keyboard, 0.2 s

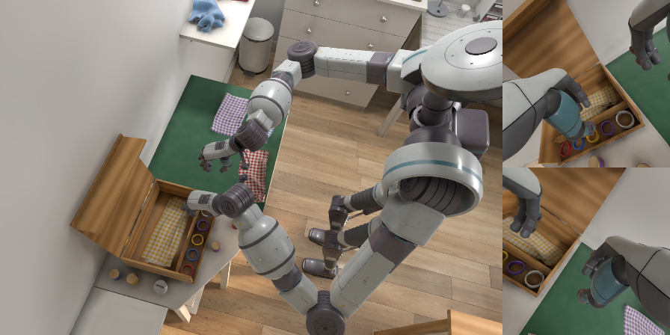R -34 1161 639, 0 100 -2, -98 0 18, 34, tips 21 31 153, 30 85 155, 6 85 155. L -71 1160 461, -1 100 1, 97 1 -24, 34, tips 21 -31 153, 30 -85 155, 6 -85 154. Base. Camera 1328, 8 87 49, 100 -9 0

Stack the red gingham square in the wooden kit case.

R> d20 f2 w17 x1 L> d22 f2 w17 x1
